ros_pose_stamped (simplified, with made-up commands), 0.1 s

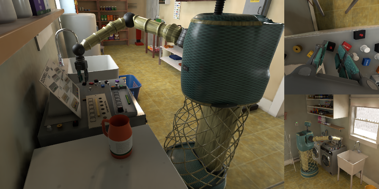R 796 -489 51, 0 -1 -100, -94 35 0, 33. Base. Camera 718 813 573, -26 -84 -47, -96 29 1
pose: {position: {x: 0.7964, y: -0.4889, z: 0.0513}, orientation: {x: 0.571, y: -0.821, z: 0.002, w: 0.004}}
gripper: {position: 0.0331}
base: {forward: 0.0000, left: 0.0000, turn_left: 0.000}

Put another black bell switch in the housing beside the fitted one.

pose: {position: {x: 0.7970, y: -0.4898, z: 0.0452}, orientation: {x: 0.569, y: -0.822, z: 0.002, w: 0.004}}
